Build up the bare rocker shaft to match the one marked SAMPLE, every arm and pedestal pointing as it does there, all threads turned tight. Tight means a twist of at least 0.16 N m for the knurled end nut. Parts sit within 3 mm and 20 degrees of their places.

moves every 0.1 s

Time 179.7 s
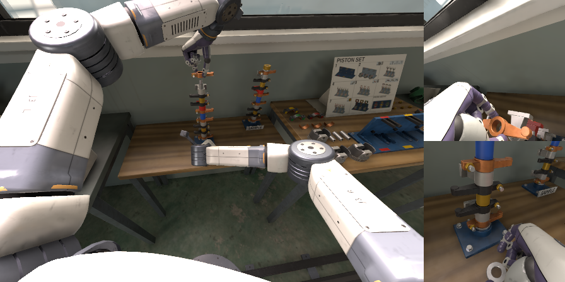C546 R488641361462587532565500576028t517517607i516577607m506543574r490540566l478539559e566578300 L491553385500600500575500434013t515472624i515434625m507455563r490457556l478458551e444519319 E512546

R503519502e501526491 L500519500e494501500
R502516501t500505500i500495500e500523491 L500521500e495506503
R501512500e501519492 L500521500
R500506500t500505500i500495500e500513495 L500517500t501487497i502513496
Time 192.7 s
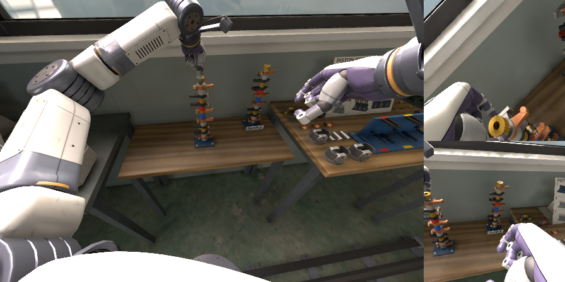C546 R547544310454587519538500592028t516517606i516576607m506544574r490540566l479539560e633534254 L491557385500600500486500401014t516473624i515433625m507455563r490457556l478459551e421540321 E512546

L499502500500553500500
L499502500500553500500t500483495i503519494e493511499
L500502500499552499500
L499502500499552499500
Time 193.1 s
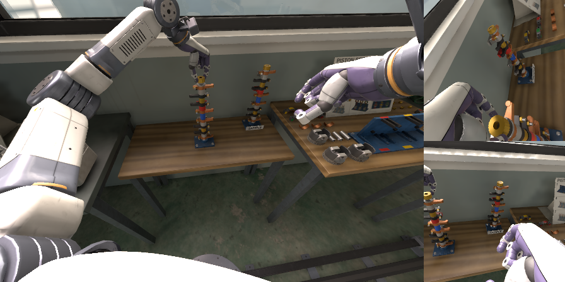C546 R547544310454587519538500592028t516517606i516576607m506544574r490540566l479539560e633534254 L491557385499600500422499437014t515473624i515432625m507455563r490457556l478459551e418545321 E512546

L499502500500553499500
L499502500500551500500
L500502500500549500500
L500502499500533500500
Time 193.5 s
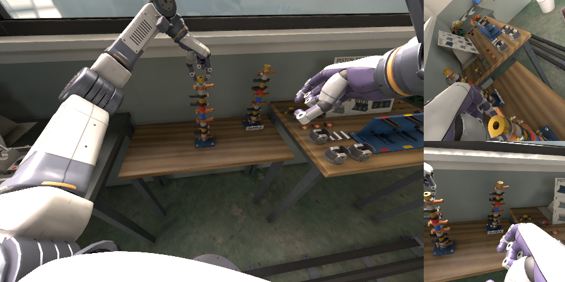C546 R547544310454587519538500592028t516517606i516576607m506544574r490540566l479539560e633534254 L491557385500600500400500505014t515473624i515432625m507455563r490457556l478459551e434543325 E512546

L499502499499515500500
hold
L499501500
L499501500500500500500
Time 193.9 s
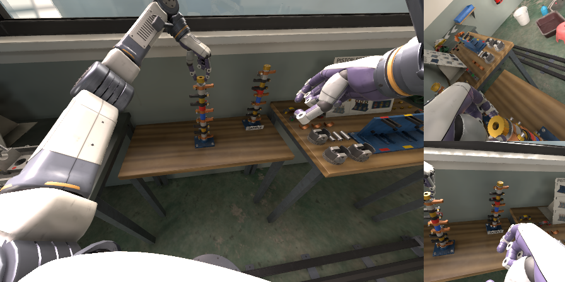C546 R547544310454587519538500592028t516517606i516576607m506544574r490540566l479539560e633534254 L491557385500600500402500518014t514473624i515433625m507455563r490457556l478459551e439541325 E512546

hold
hold
L499500500t502485496i503516496
Lt501494499i501507499
L496500500t500501500i500499500
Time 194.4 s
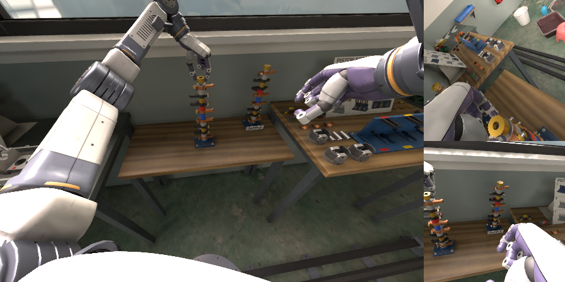C546 R547544310454587519538500592028t516517606i516576607m506544574r490540566l479539560e633534254 L491557385501600500402501518015t514473624i515431626m507455563r490457556l478459551e438541325 E512546

L494500499500499501500t500503500i500498500
L491500495500495501500t500505500i500497500
L489500491500491500500
L488501489500488500500i501502499e466511494
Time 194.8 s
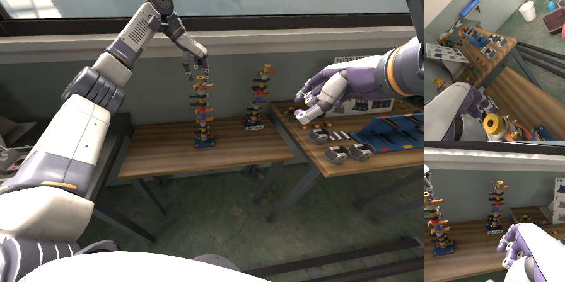C546 R547544310454587519538500592028t516517606i516576607m506544574r490540566l479539560e633534254 L488556382500600500400500509023t514478624i514423626m507455563r490457556l478459551e432544325 E512546

L488501490500487500500e468508493
L488500494500487500500i501507499
L488500498500488499500i500508499
L489500503500488499500i500508499
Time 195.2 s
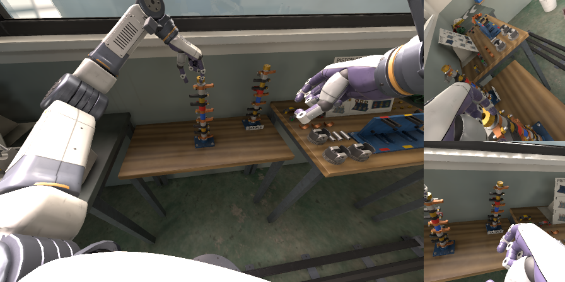C546 R547544310454587519538500592028t516517606i516576607m506544574r490540566l479539560e633534254 L484556380500600500400500492023t514478624i516426625m507455563r490457556l478459551e421546322 E512546

L490500508500487500500i499507499
L492500512500486500500i498505499
L496501514500486499500
L501502514500487500500i498496501
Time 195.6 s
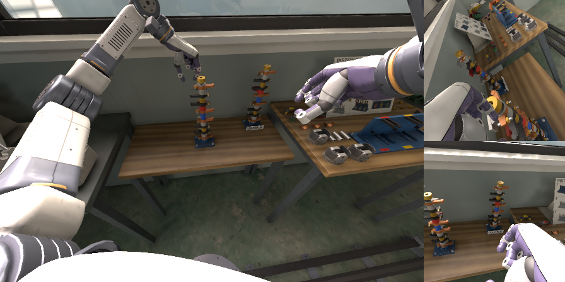C546 R547544310454587519538500592028t516517606i516576607m506544574r490540566l479539560e633534254 L481556383501600500403500474018t514478624i515436624m507455563r490457556l478459551e418547321 E512546

L505502512500487500500i498494501
L508501508500487500500i498492501
L511501505500487500500i498490501
L513501501500488500500i498489502
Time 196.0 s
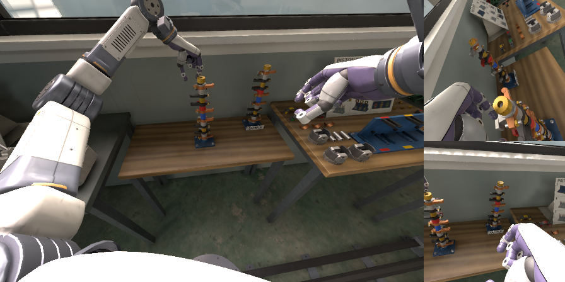C546 R547544310454587519538500592028t516517606i516576607m506544574r490540566l479539560e633534254 L483556386500600500409500459019t514478624i515433624m507455563r490457556l478459551e418546321 E512546

L516500496500488500500i498490501
L515500492501488500500i499493501e495497498
L514499488501488500500
L511499486500488500500
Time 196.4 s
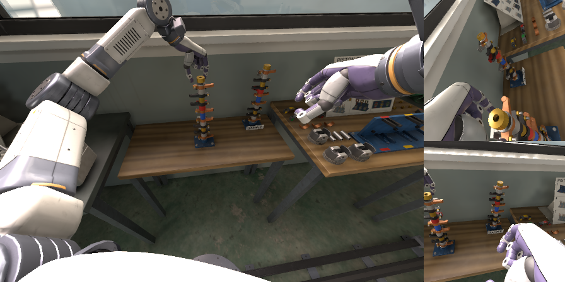C546 R547544310454587519538500592028t516517606i516576607m506544574r490540566l479539560e633534254 L489556383500600500419500441025t514478624i513421626m507455563r490457556l478459551e416545320 E512546

L508499485500488500500i501503500
L504500486500488500500i501505499
L501500486500488500500i501507499
L497500488500488500500i501508499
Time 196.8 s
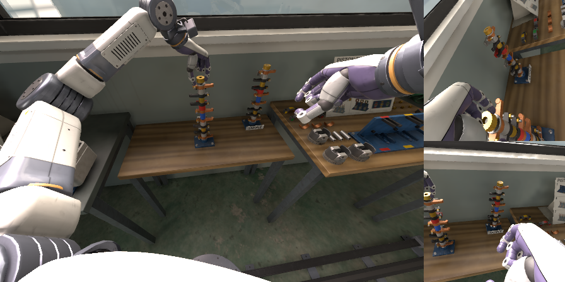C546 R547544310454587519538500592028t516517606i516576607m506544574r490540566l479539560e633534254 L491557377500600500430500428025t514478624i514421625m507455563r490457556l478459551e413545319 E512546

L493500491500488500500i501508499
L490500496500487500500i501509499
L487500499500487500500i500509499
L485500504500487500500
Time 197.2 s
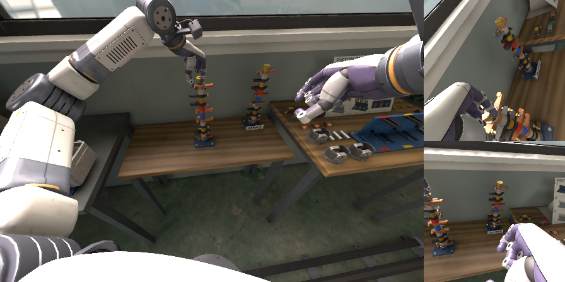C546 R547544310454587519538500592028t516517606i516576607m506544574r490540566l479539560e633534254 L488556375500600501443501418019t514478624i517433624m507455563r490457556l478459551e410545318 E512546

L485500508500486500500
L489501511499486500500i498497501
L494502512499487501500i498494501e502493500
R501501501 L500502511500488501500i498492501
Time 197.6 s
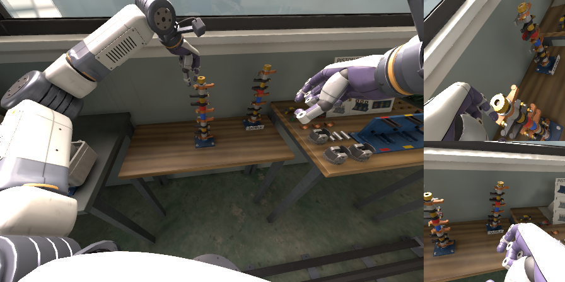C546 R547544310454587519538500592028t516517606i516576607m506544574r490540566l479539560e633534254 L484557379500600500460500408018t514478624i515435624m507455563r490457556l478459551e410543317 E512546

L504501510500488500500i498491502
L508501510500488500500i498490502
L513501509500488500500i498491501
L516501505500487500500i499493500
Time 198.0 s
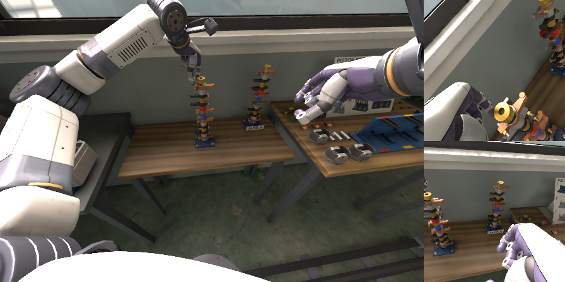C546 R547544310454587519538500592028t516517606i516576607m506544574r490540566l479539560e633534254 L487557382500600500475500403022t514478624i514427626m507455563r490457556l478459551e414541319 E512546

L518500501500488500500
L518500497500488501500
L517500495500488501500i500503500
L514500493500488500500i501504500
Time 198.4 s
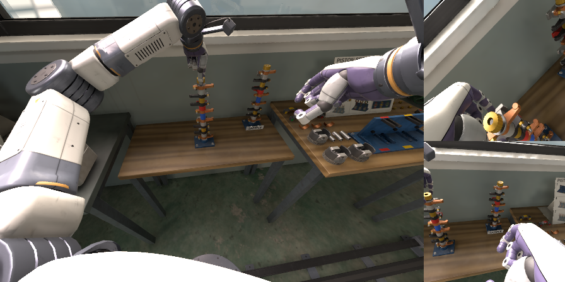C546 R547544310454587519538500592028t516517606i516576607m506544574r490540566l479539560e633534254 L494557381500600500495500400026t514478624i513420626m507455563r490457556l478459551e422539321 E512546

L511500491500488500500i501507500
L507499489500488500500i501509499
L503499489500488500500i501510499
L497500489499488500500i501512499
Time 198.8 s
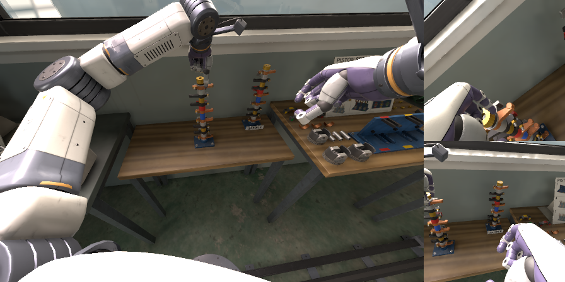C546 R547544310454587519538500592028t516517606i516576607m506544574r490540566l479539560e633534254 L497557377501600501512500401024t514478624i515423626m507455563r490457556l478459551e426538322 E512546

L492500490499487501500i500511499
L487500493500487501500i499509499
L485500496500487500500i498502499e498494498
L486500501499487500500i498497500e499489497
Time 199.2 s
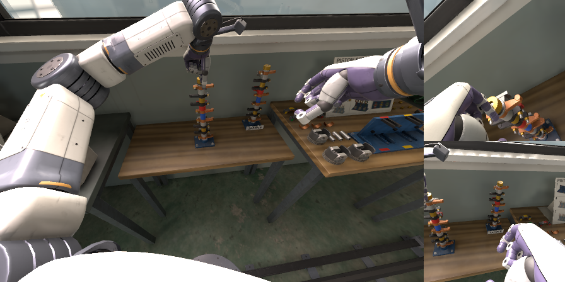C546 R547544310454587519538500592028t516517606i516576607m506544574r490540566l479539560e633534254 L493557375501600501529501404017t514478624i516437623m507455563r490457556l478459551e427536322 E512546

L488501505499487500500i498494501e499486496
L492501507499487501500i498491501e504485497
L494501510500487501500i498489502e507484497
L498502513500488500500i498488502e511485498
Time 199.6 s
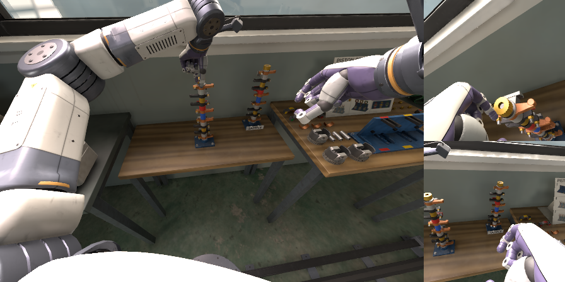C546 R547544310454587519538500592028t516517606i516576607m506544574r490540566l479539560e633534254 L490557377500600500544500410018t514478624i515434624m507455563r490457556l478459551e428530321 E512546

L502502515500488500500i498489501e516486499
L507501514499488500500i499492501e523490502
L511500512500489500500
L508500506500493500500i500501500
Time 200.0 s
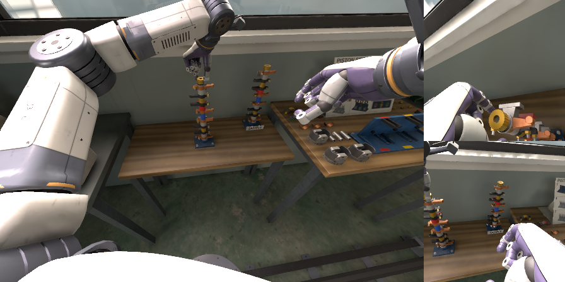C546 R547544310454587519538500592028t516517606i516576607m506544574r490540566l479539560e633534254 L493557382500600500560500420025t514478624i513421626m507455563r490457556l478459551e436526321 E512546

L502500502i501504500
Li501506499
L500500500i501506499
L502500500i501506499
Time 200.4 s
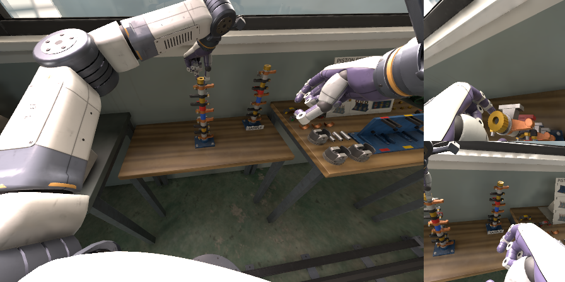C546 R547544310454587519538500592028t516517606i516576607m506544574r490540566l479539560e633534254 L493557383500600500561500421024t514478624i514424625m507455563r490457556l478459551e438526321 E512546

L507500502i501506499
L512499503i502507499
L515500501
L515500497i502509499
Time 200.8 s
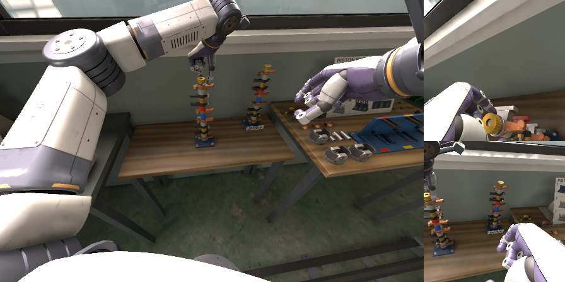C546 R547544310454587519538500592028t516517606i516576607m506544574r490540566l479539560e633534254 L497558384500600500561500421024t514478624i515423625m507455563r490457556l478459551e441526322 E512546

L512499492i501509499e507495499
L507499488i500510499e501493497
L501499485i500509499e495492496
L495499484e490492496
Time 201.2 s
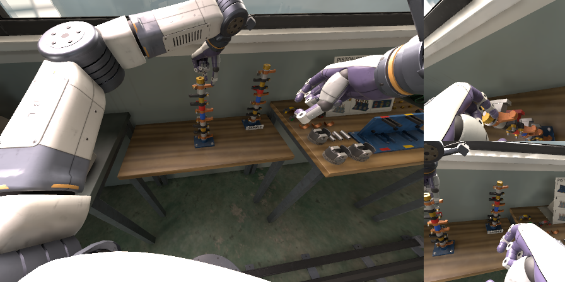C546 R547544310454587519538500592028t516517606i516576607m506544574r490540566l479539560e633534254 L499557379500600500560500420019t514478624i517433624m507455563r490457556l478459551e442524321 E512546

L488499486i498503500e486490495
L484500490i498498501e484488493
L483501495i498494501e485492495
L484501500i498491501
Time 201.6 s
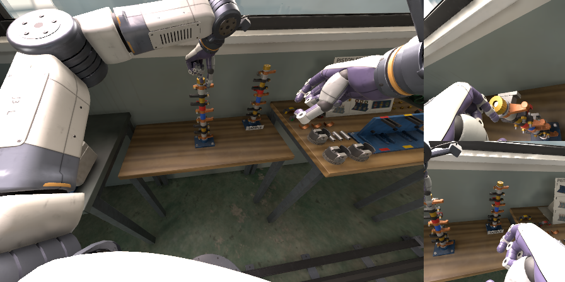C546 R547544310454587519538500592028t516517606i516576607m506544574r490540566l479539560e633534254 L494557376500600500561500420017t514478624i515437624m507455563r490457556l478459551e436520319 E512546

L486502505i498490501
L489502510i498488502
L494502514i498488502
L499502515i499490501
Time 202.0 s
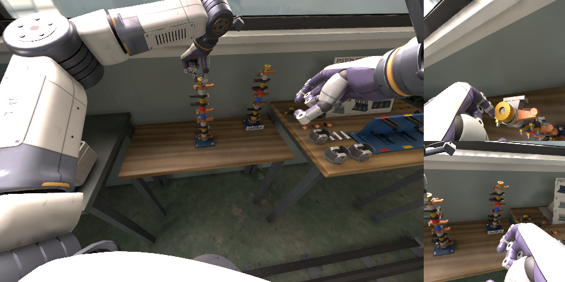C546 R547544310454587519538500592028t516517606i516576607m506544574r490540566l479539560e633534254 L491557379500600500561500421023t514478624i514426626m507455563r490457556l478459551e434521319 E512546

L505501514i499494500
L510500512i500498500
L513499508t501501500i501504500m500501504r500501504l500501502
L514500504i502506500m500501505r500502504
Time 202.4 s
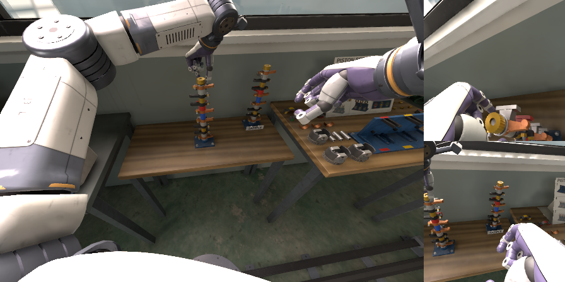C546 R547544310454587519538500592028t516517606i516576607m506544574r490540566l479539560e633534254 L494557383500600500561500421025t514478624i513422626m507455564r490457557l478459552e439521320 E512546

L513500500i502507499
L512500495i501508499l500500502
L509500490i501509499
L505500486l501500501
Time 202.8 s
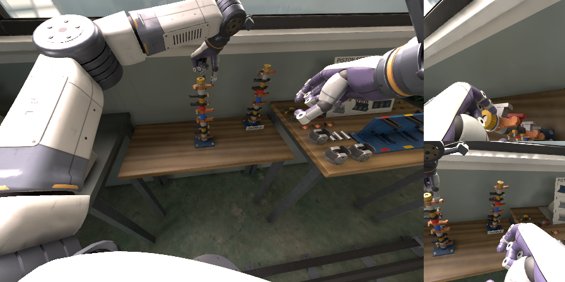C546 R547544310454587519538500592028t516517606i516576607m506544574r490540566l479539560e633534254 L499558382500600500561500420024t514479624i516424626m507456567r490459560l478460555e443521320 E512546

L499500484i500509499e493495497
L492500484i499508499
L485499487
L483499491i498499500
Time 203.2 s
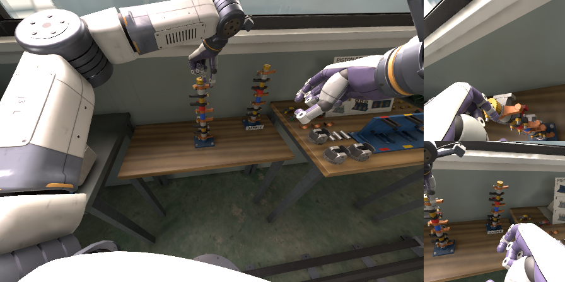C546 R547544310454587519538500592028t516517606i516576607m506544574r490540566l479539560e633534254 L497557377500600501560500420017t514479624i517437624m507456567r490459560l478460555e439520319 E512546

L482501497i498494501
L484502502i497492501
L487502507i498489501
L491502510i498488501
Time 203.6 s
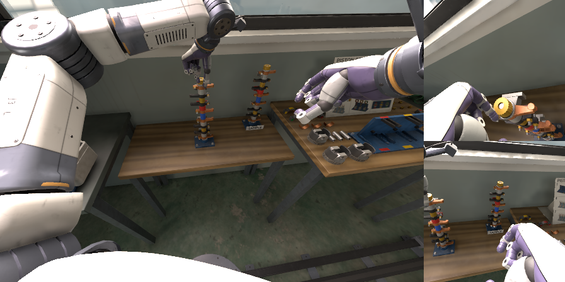C546 R547544310454587519538500592028t516517606i516576607m506544574r490540566l479539560e633534254 L492557377500600500561500420018t514479624i515436624m507456567r490459560l478460555e434520319 E512546

L495502514i498487502
L501502516i498488501
L507502518i498486502
L513503519i498484502
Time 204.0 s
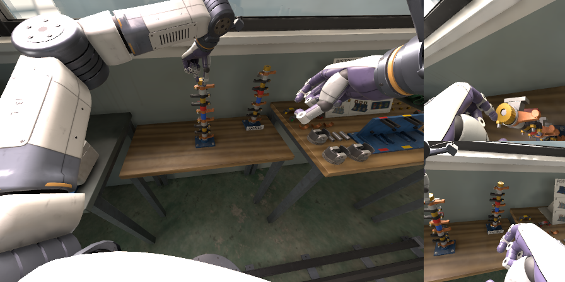C546 R547544311454587520538499592028t516517606i516576607m506544574r490540566l479539560e634534256 L492557381499600499562500422019t514479624i515434624m507456567r490459560l478460555e437521321 E512546

L519503519i498482502
L523504518i499483501
L523505522i499483501
L520507525i500487500
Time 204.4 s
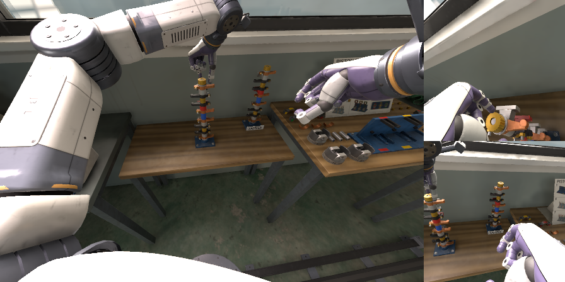C546 R547544310454587519538500592028t516517606i516576607m506544574r490540566l479539560e633534254 L497557385500600500562500421028t514479624i513417626m507456567r490459560l478460555e442521320 E512546

L500508513i501497500
L485498500i501508500m499500503r500500502l500501502
L480495493501500499500i501511500m499500505r500501504l501502503e484496497
L485499494i501510500m500500505r500501505
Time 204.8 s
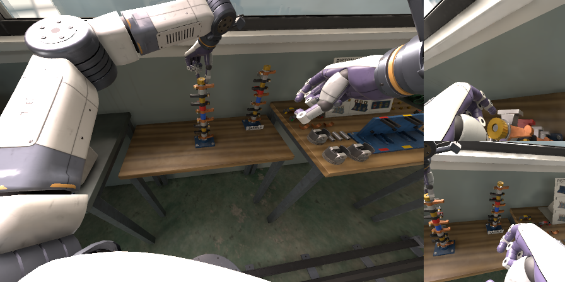C546 R547544310454587519538499592028t516517606i516576607m506544574r490540566l479539560e634534255 L493557386500600500561500421024t514479624i515424626m506456571r490460563l479461557e441522321 E512546

L494502498r500500502l500500502
Lm500500502r500500502
Ll500500501
Ll501500501
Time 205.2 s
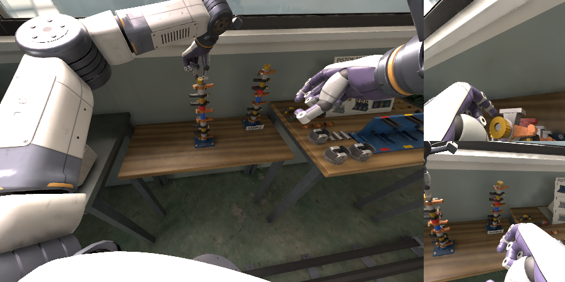C546 R547544310454587519538500592028t516517606i516576607m506544574r490540566l479539560e633534254 L491557385500600500561500421022t515479624i515427626m506456574r490460566l478461559e437521320 E512546

hold
Ll500500501
L501501502
hold
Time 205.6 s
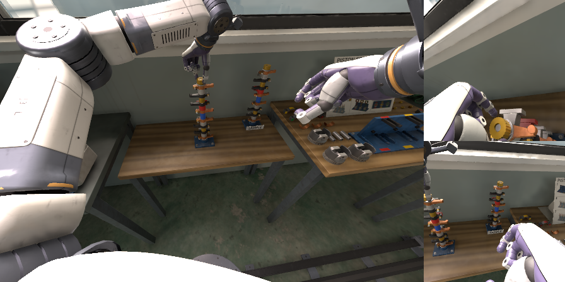C546 R547544310454587519538500592028t516517606i516576607m506544574r490540566l479539560e633534254 L491558385500600500561500421022t515479624i515427626m506456574r490460566l478461560e437521319 E512546

hold
hold
L500501500
hold
hold
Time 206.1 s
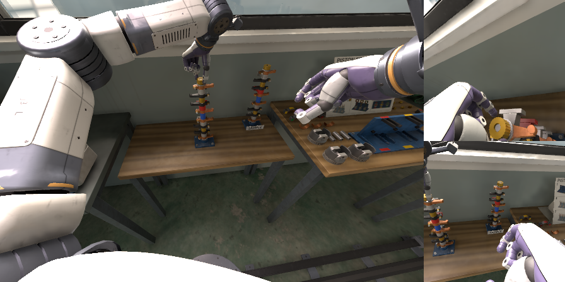C546 R547544310454587519538500592028t516517606i516576607m506544574r490540566l479539560e633534254 L491558385500600500561500421022t515479624i515427626m506456574r490460566l478461560e437521320 E512546

hold
Lt501496500i500506500
hold
Li500506500
Lt500501500i500506500
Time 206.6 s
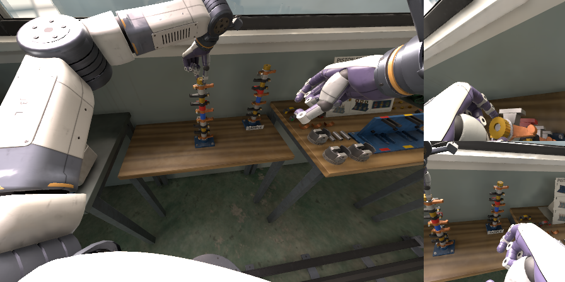C546 R547544310454587519538500592028t516517606i516576607m506544574r490540566l479539560e633534254 L491558385500600500561500421017t515477624i515432626m506456574r490460566l478461560e437521320 E512546

Lt500501500i500502499
Lt501485497i502515496m500500499r500500499l501500499
Lt503469490i504528488m500500497r500500497l501500497
Lt505459483i507536482
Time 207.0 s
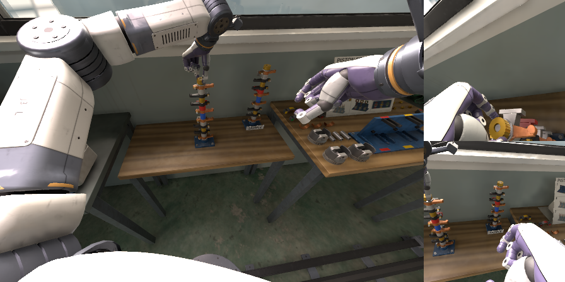C546 R547544310454587519538500592028t516517606i516576607m506544574r490540566l479539560e633534254 L491558385500600500561500421014t514475624i515436625m506456572r490460564l479461558e437521320 E512546

L500499500500508500500m500500497r500500497l501500497
L500499500500522500500i507537481m500500497r500500497l501499497
L500499500500533500500m500500497r500500497
L500500500500537500500m500500497r500500497l500500498e468506495
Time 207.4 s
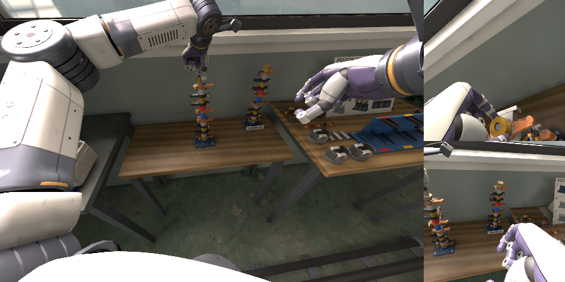C546 R547544310454587519538500592028t516517606i516576607m506544574r490540566l479539560e633534254 L491558385499600500531500405013t521474624i515436625m506456568r490460560l479460554e430523319 E512546

L501500501500536499500t499462483m500500497r500499497l500500498
L501500501500537499500
L501500500500532499500t493464484m500500497r500499498l500499498
L501500500500490500500
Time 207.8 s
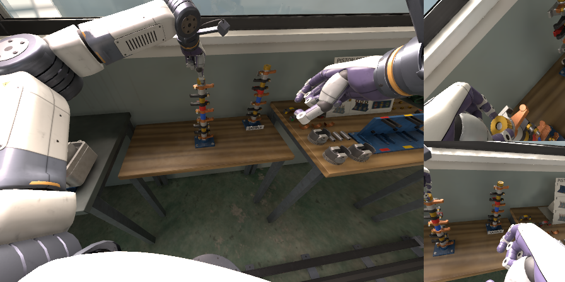C546 R547544310454587519538500592028t516517606i516576607m506544574r490540566l479539560e634534254 L491558385500600500490500401010t529472623i515436625m507456565r491459557l479460552e419527317 E512546

Lt486465485m500499498r499499499l500499499
hold
hold
Lt491464484i507538480m500500499r500498499l500499499
